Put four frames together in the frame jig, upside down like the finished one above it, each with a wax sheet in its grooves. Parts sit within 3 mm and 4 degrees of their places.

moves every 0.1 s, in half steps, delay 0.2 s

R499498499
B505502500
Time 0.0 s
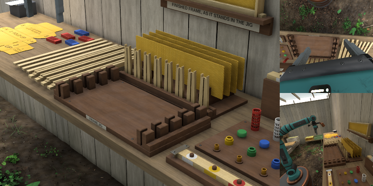C526 R426600587500600500416500554110

B516507500
B531514500
B543519500
B549522500
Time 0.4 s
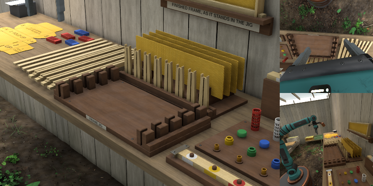C526 R427600593500600500416500554110

B548521500
B541518500
B528513500
B513506500
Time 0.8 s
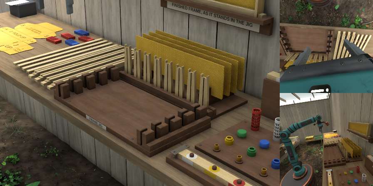C526 R431601615500600499416500554110

hold
hold
hold
hold
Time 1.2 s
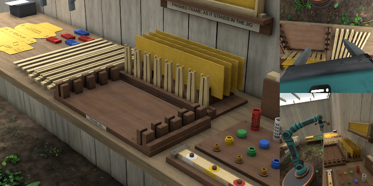C526 R431600617500600500416500554110

hold
hold
hold
R507504516
R517512537500502500460
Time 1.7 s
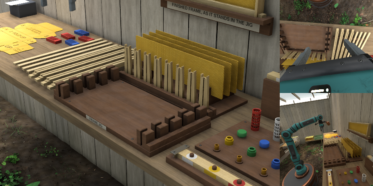C526 R431600618500600500416500554110

R530538563500504500460
R540564582500508500460
R544586595500512500460
R546596599500514500468
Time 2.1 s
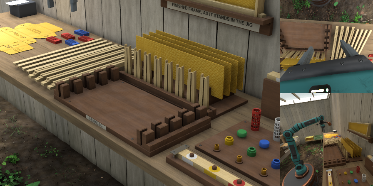C526 R435606627500600500417500556070

R546602599500514500500
R546604599501516499500
R546606596501516499500
R544608595501516499500
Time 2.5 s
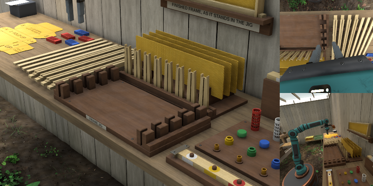C526 R443623644500600499422500562038

R544610592503514500500
R543614590503514500500
R540616585501516499500
R537620579500516500500
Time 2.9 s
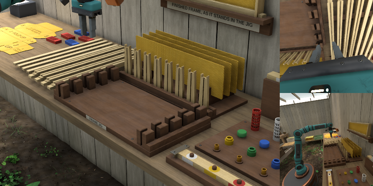C526 R451642660500600500428500569038

R531622568500514500500
R526618554501510499500
R514598534501506499500
R507572516501504499500
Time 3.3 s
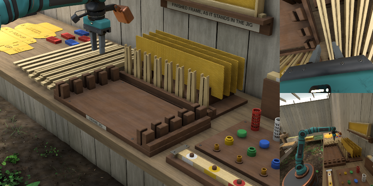C526 R457663673500600499434500575038

R501540504
R500518500
hold
hold
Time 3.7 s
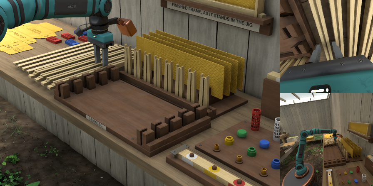C526 R458673675500600500435500576038

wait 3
R500496497
hold
hold
R497512497
R497528497
R497536497
R499534496
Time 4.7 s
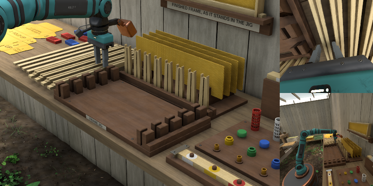C526 R458674675500600500435500576038

R499520496
R499508499500500500462
R499500499
hold
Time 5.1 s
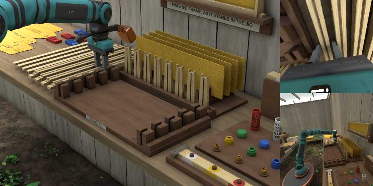C526 R458679674500600500435500576030

hold
R499494499
R499472499
R499444496500498500500
R497404483500492500500
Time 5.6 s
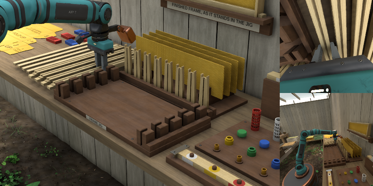C526 R458679674500600500435500576027

R494380463500480500500
R491388429501460501500
R487412397501442501500
R487450371500430500500
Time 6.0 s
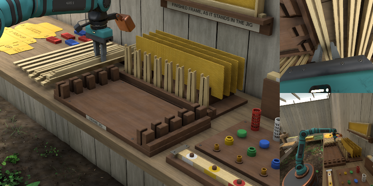C526 R457662670500600500427500569027

R489476360500426500500
R496492356500424500500
R506498354500424500500
R513500356500424500500
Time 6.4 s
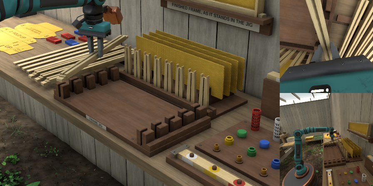C526 R455656647500600500405500533027

R519500356499424499500
R525500356499424499500
R529500357499424499500
R533502358499424499500
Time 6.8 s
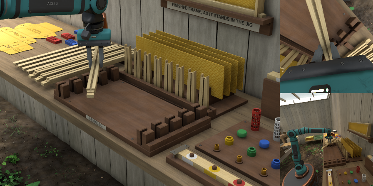C526 R458656623500600501401500488027

R535504360499426499500
R538508360497434500500
R535512365497448500500
R529518391499468501500
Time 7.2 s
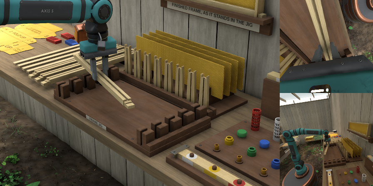C526 R464657599500600501415501447027

R519522424
R510518459
R504510482499500499500
hold
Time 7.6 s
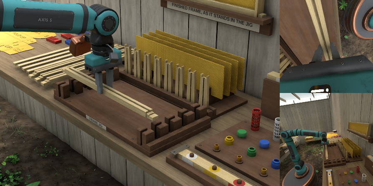C526 R468661584499600501424500435027

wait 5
R497498500
hold
hold
R499506499
R500516497
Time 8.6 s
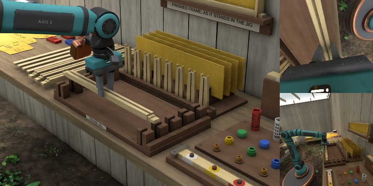C526 R469662584500600500424500435027

R500522497499500499500
R499522499
R497522500497498497500
R497524500
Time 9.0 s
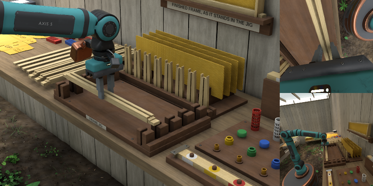C526 R469665583500600500424500435027

R499528499497500497500
R499532499497500497500
R499530499
R497526500
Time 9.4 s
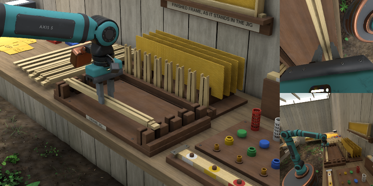C526 R469670583501600498424500435027

R497520500
R496516501
R497514503
R497514500
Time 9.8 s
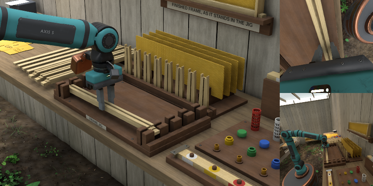C526 R469674584502600498424500435027

R497516500501500501500
R497516500503500503500
R497516500
R497514500504500501500
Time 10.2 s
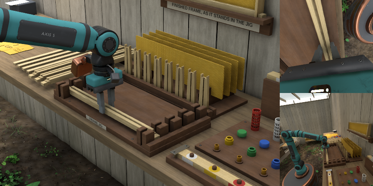C526 R469677584501600499424500435027

R497510500
hold
hold
hold
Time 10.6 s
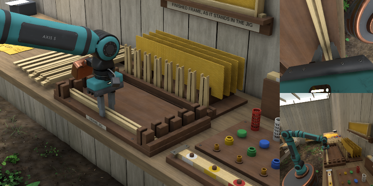C526 R469680584501600500424501435027

hold
R497500500501500501511
R497498500
hold
R499490499
R497470500
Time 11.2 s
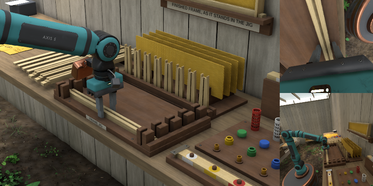C526 R469680584500600500424500435038

R496446507500502500500
R492424537500514500500
R485414569500528500500
R479424606500548500500
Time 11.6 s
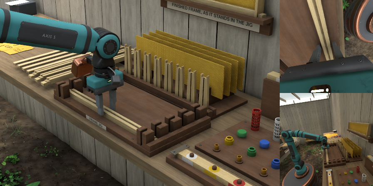C526 R468675584500600501424500435038

R474444632500562500500
R471466646500570500500
R470480650500572500500
R468490651501574501500
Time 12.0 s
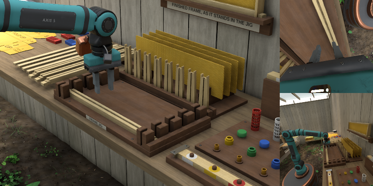C526 R465663602500600500409500459038

R470498653503574500500
R470504653503574500500
R470506653500574500500
R470508653500574500500
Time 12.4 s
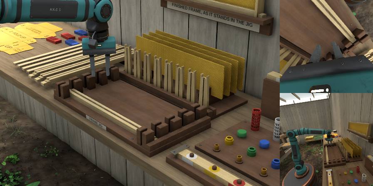C526 R461661628500600500400500501038

R470512653501574501500
R470516653503574500500
R470518650503572500500
R471524643501564499500
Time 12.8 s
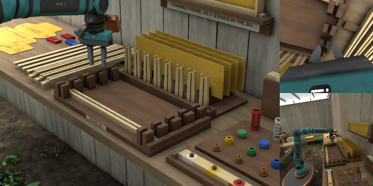C526 R456663654500600499410500543038

R474532632500554500500
R479538598500534500500
R486540562501518501500
R493526527
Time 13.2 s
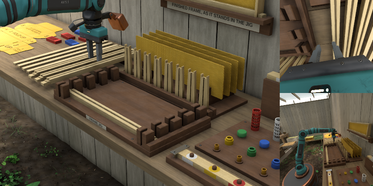C526 R451668678500600499432500573038

R499512510
R500502503501500499500
hold
hold
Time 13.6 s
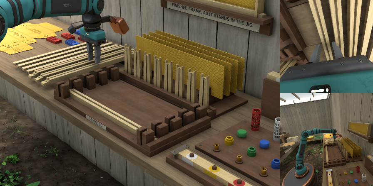C526 R450672683499600500435500576038

hold
R500496497
hold
R501496496
R501496496
hold
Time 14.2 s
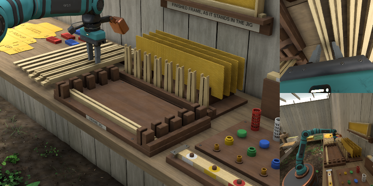C526 R450673684500600500435500576038

hold
hold
R500512497
R500528497
R500538497
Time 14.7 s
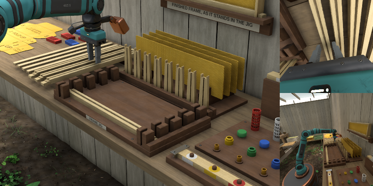C526 R450673683500600500435500576038

R500534497
R500522497
R500508497500500500462
hold
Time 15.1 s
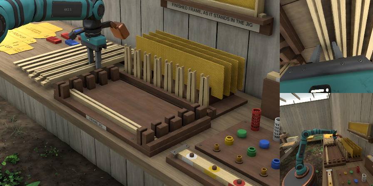C526 R450679683500600500435500576038

R499498499
hold
R499494499
R499472499
R500446494
R503416466500492500500
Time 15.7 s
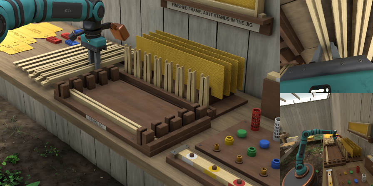C526 R450679683500600500435500576027

R507402433500480500500
R509410397500460500500
R512432377500442500500
R518458366500430500500
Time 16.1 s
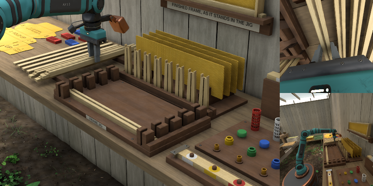C526 R451666677500600500430500571027

R526472363500426500500
R533480361500424500500
R538484363500424500500
R545488364500424500500
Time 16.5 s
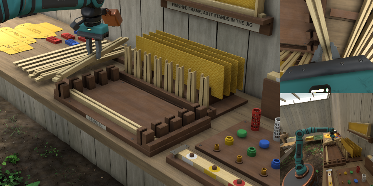C526 R454659655500600500408500538027

R549490365500424500500
R552494365499424499500
R553496367499424499500
R553498367499424499500
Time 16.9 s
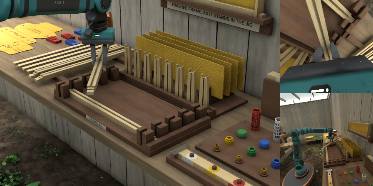C526 R462658632500600501400500494027

R556500370499426499500
R556502370499434499500
R555508374497448500500
R543516397497468500500
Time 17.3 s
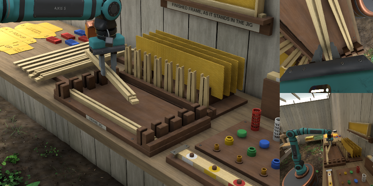C526 R471658610500600501413500451027

R531522426
R515518462
R506508483
hold
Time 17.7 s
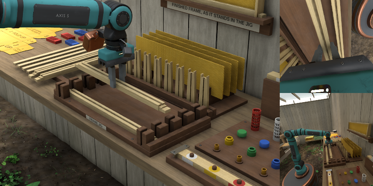C526 R479661593500600500424500436027

hold
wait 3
R496498501501498499500
hold
R496498501
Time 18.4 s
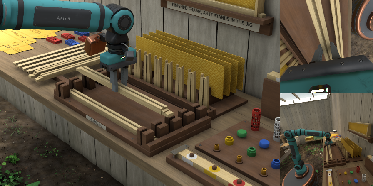C526 R479662592500600500423500436027

R497498500500500500500
hold
hold
hold
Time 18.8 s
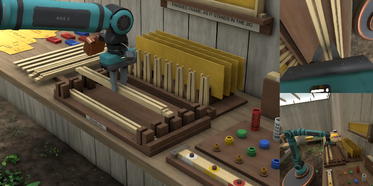C526 R479662593500600500424500435027

R500504500
R501514499499500499500
R501522499
R499522499
R499522499497500497500
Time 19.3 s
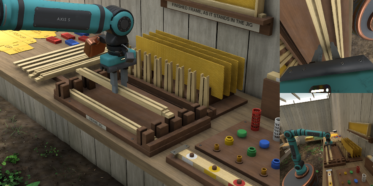C526 R479664592500600499424500435027

R499524499
R499528499497500497500
R497532500497500497500
R497530500
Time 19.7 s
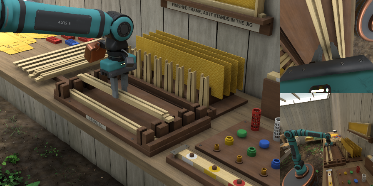C526 R479669592501600498424500435027

R497526500
R497520500
R496516501
R496512501
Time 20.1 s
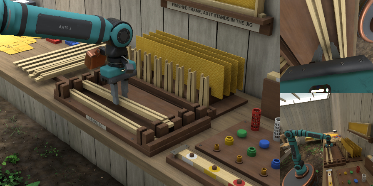C526 R479674592502600497424500435027

R496512501503500500500
R497514500
R497516500503500503500
R497518500503500503500
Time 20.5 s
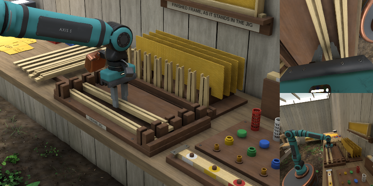C526 R479677593502600498424500435027

R499516499503500503500
hold
hold
hold
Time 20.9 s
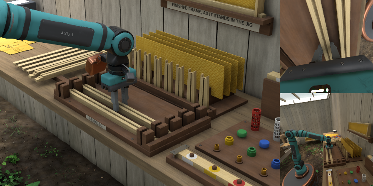C526 R479680593500600500424500435027

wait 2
R497500500501500501511
R497498500
hold
R499490499
R497470500
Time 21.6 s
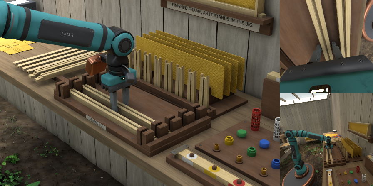C526 R479680593500600500424500435038

R496446507500502500500
R483424537499514499500
R472416571499528499500
R458428608500546500500
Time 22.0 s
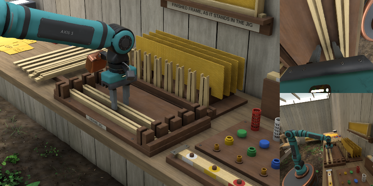C526 R479675593500600500423500436038

R450448630500560500500
R446470643500570500500
R443486649501574499500
R443496652503574500500
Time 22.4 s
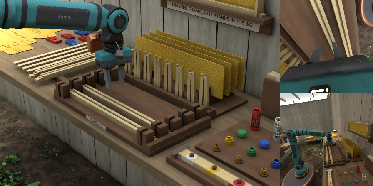C526 R472664611500600499409500459038

R441504650503574500500
R441508650501574501500
R441512650501574501500
R443514652500574500500
